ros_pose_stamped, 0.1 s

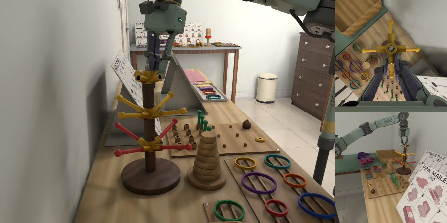R 735 -308 271, 27 8 -96, 30 -95 1, 16. Base. Camera 1105 224 399, -57 -75 -34, -80 60 0
pose: {position: {x: 0.7353, y: -0.3077, z: 0.2714}, orientation: {x: -0.978, y: -0.153, z: -0.139, w: 0.017}}
gripper: {position: 0.0158}
base: {forward: 0.0000, left: 0.0000, turn_left: 0.000}

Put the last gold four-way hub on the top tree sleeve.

pose: {position: {x: 0.7352, y: -0.3077, z: 0.2704}, orientation: {x: -0.978, y: -0.152, z: -0.139, w: 0.022}}
gripper: {position: 0.0280}
